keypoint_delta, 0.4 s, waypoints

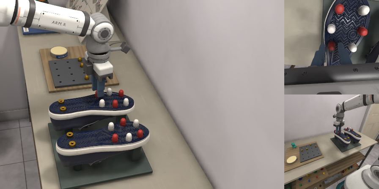R -74 722 968, 1 100 0, 50 -1 -86, 28. Base. Camera 1663, 6 60 80, 100 -10 0

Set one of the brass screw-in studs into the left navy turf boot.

R491473538502500501499500499
